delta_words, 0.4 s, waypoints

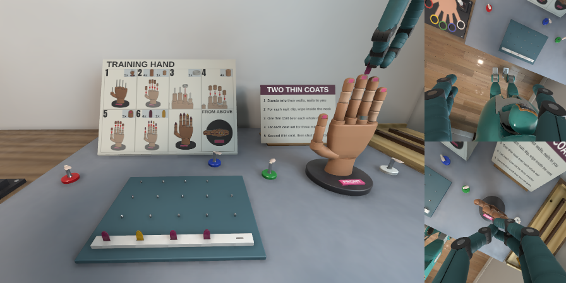R 292 -6 351, 2 98 19, 79 -14 60, 0, tips 0 -4 145, 12 5 146, -12 4 146. L -190 -144 101, 0 100 0, 94 0 34, 126, tips 0 75 145, 12 -74 147, -12 -74 147. Base. Head -20 24. Camera 261, 0 41 91, 100 0 0

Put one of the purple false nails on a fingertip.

R down 5 away 5 tipaway 0t500507497i500495497m500495498 L right 0 B500500500 E500500
